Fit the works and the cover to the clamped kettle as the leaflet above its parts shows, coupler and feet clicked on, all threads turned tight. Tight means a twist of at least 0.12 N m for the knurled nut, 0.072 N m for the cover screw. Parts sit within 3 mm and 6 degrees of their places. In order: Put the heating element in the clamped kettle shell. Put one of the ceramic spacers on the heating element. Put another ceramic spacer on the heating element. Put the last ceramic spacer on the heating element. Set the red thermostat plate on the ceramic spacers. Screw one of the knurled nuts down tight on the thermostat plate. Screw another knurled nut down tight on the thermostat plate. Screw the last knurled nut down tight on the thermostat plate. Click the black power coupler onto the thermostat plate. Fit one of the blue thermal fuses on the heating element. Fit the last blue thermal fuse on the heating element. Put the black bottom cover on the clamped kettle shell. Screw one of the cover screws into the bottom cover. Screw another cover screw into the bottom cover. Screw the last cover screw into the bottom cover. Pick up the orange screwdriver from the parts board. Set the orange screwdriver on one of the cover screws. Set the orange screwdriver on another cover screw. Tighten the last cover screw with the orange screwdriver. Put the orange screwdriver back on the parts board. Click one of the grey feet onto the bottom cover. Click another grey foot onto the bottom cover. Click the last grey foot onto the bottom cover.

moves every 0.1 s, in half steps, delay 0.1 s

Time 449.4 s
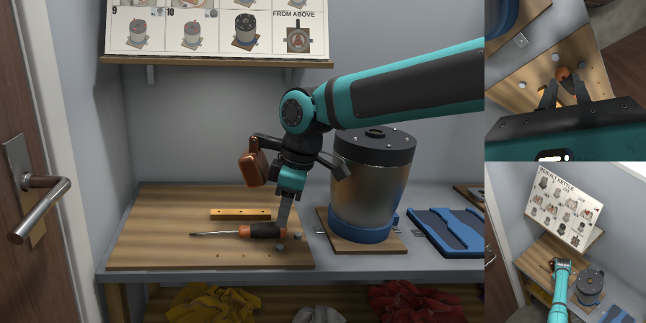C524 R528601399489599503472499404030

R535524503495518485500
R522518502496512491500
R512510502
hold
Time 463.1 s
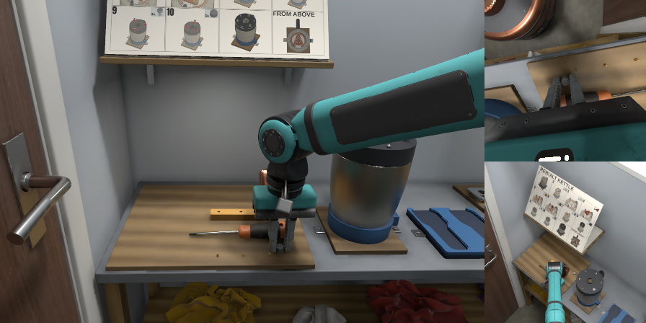C524 R525611390500600500400500491015

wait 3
R502488498
R502478498
R510456497502502500500
R520438496504502500500
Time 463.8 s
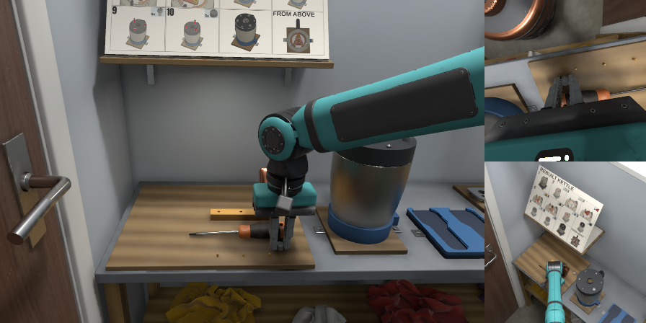C524 R525609390500600500400500491015

R537412495506504503500
R549394494506504503500
R561382495508506501500
R567378493508506501500
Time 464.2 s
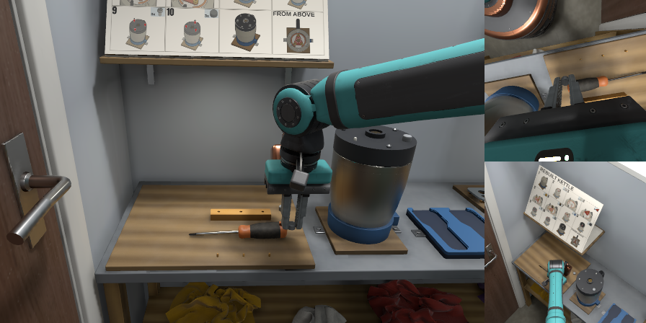C524 R531595389499600502400499493015

R573376495510508501500
R574376496508508500500
R576376502508508500500
R574380507506508500500
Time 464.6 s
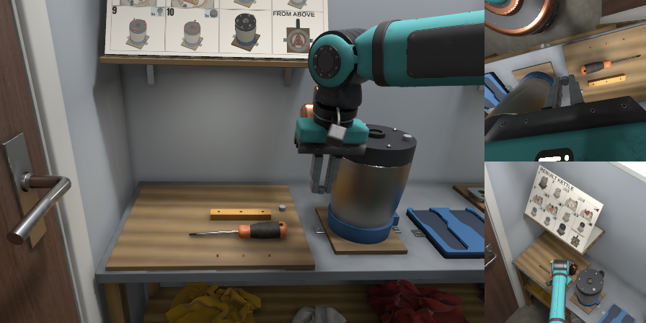C524 R543575389498600507400499497015

R568392518502508498500
R560406527500508498500
R548430546494506498500
R537450558490506498500
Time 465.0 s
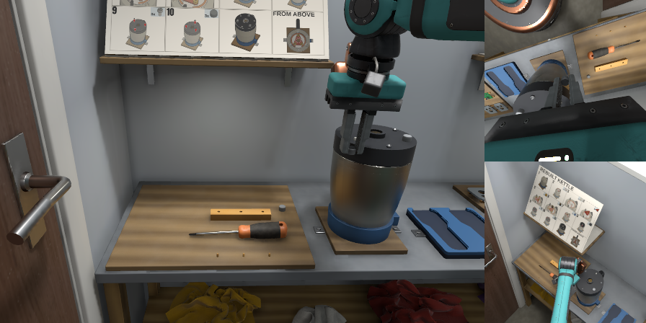C524 R554557392499600509400499502015

R527472565486504498500
R518488562486504496500
R511504542
R505512522
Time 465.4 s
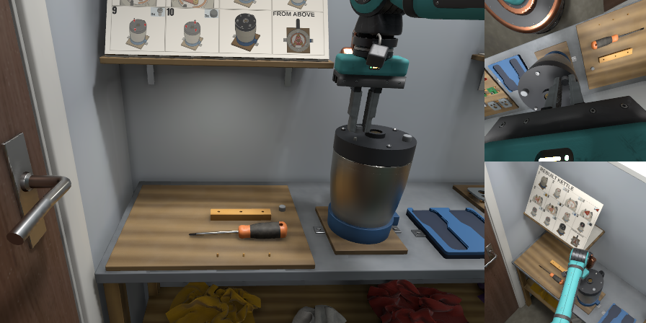C524 R558552403500600501400500504015

R502512504
R500506500500500500500
R500502498
hold
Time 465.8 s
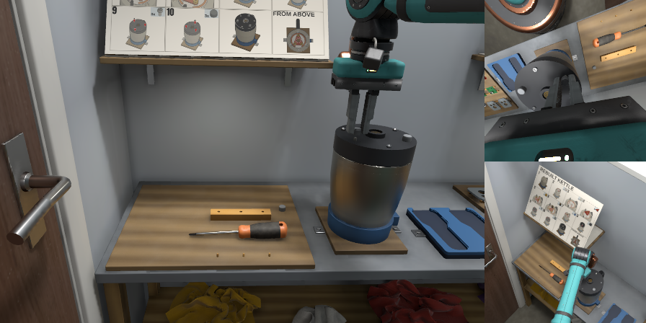C524 R559554404500600500400500504015

hold
hold
R502502498
R502504498
R502508498
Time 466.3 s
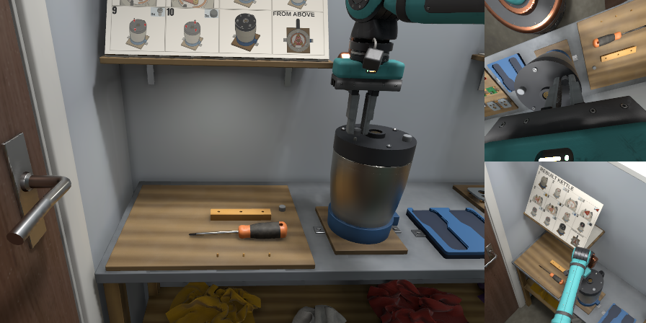C524 R559555404500600500400500504015

R500508498
R500510498
R500508498
R500506498
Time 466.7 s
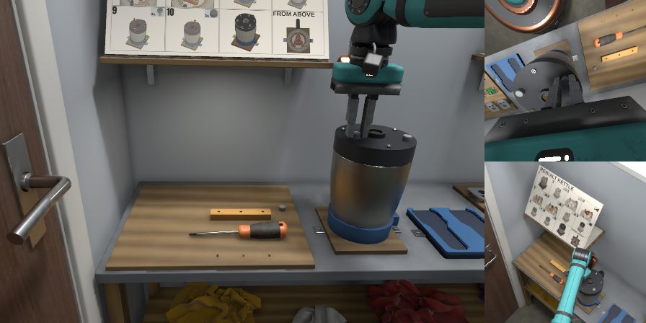C524 R559556404500600500400500504015

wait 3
R502504498
R502510498
R502516498
R502524498
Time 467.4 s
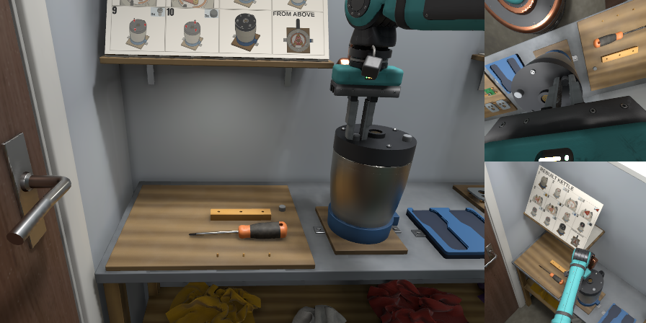C524 R559557404500600500400500504015

R500528498
R502532498
hold
hold
